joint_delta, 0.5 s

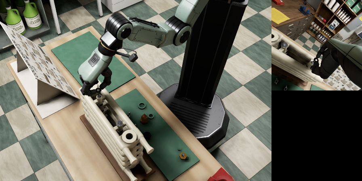R joints 27 33 95 -3 -92 4, 676 -301 277, -1 1 -100, 84 -54 -1, 7, tips 22 37 129, 24 73 131, 8 53 78, -14 50 70. Torso joints 792. Base. Camera 1227 77 1126, -56 -23 -79, -38 93 0

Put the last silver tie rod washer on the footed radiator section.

R502492490499524499493t500504499i501496498m500500500r500500500 B500500500
